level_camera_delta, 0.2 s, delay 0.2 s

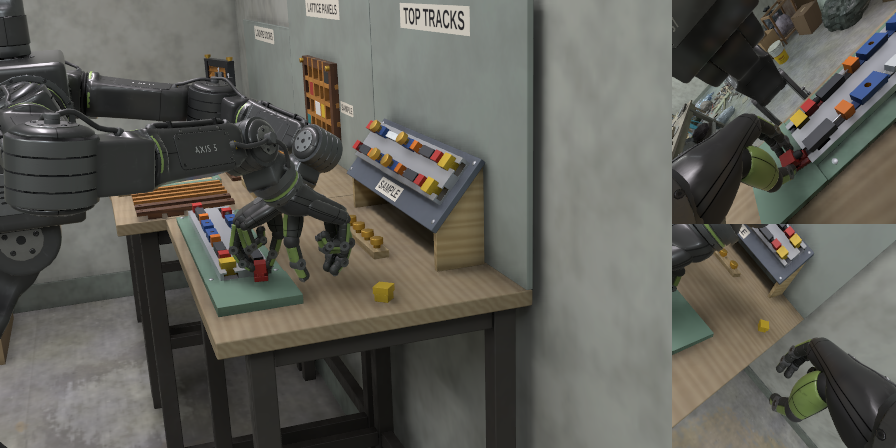R -50 404 1169, 0 100 0, 82 0 57, 31, tips 15 24 124, 24 70 125, 6 70 125, -10 40 66, -22 39 59. L -158 468 1404, -3 100 0, 100 3 7, 14, tips 15 -32 124, 24 -62 125, 6 -61 125, -10 -43 56, -22 -41 51. Base. Camera 516, -2 28 96, 100 6 0

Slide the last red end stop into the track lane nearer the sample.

R500500500500500500499t500500500i500500500m500500500r500500499l500500500 L501501506500488500486t501479493i498509497m499510496r500500500l500500500 B500500500
